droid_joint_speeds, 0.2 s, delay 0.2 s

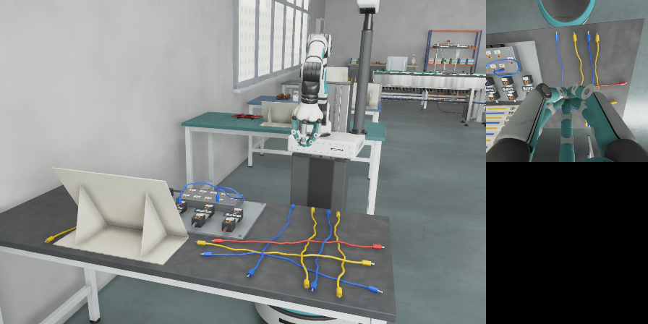R joints -12 22 86 -3 78 -27, 591 100 1145, -9 -6 -99, 77 63 -11, 8, tips 0 -12 146, 11 -4 146, 7 9 146, -7 9 146, -11 -4 146. Torso joints 698. Base. Camera 2000 491 1499, -87 -40 -29, -42 91 1

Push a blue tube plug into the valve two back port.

[-0.23, 0.48, -0.09, 0.09, -0.03, 0.69, 0.97, 0.000, -0.005, 0.006, 0.012, -0.005, 0.017, 0.012, 0.012, 0.018, -0.006, 0.017, 0.013, -0.007, -0.006, 0.012, 0.000, 0.000, 0.000, 0.00]
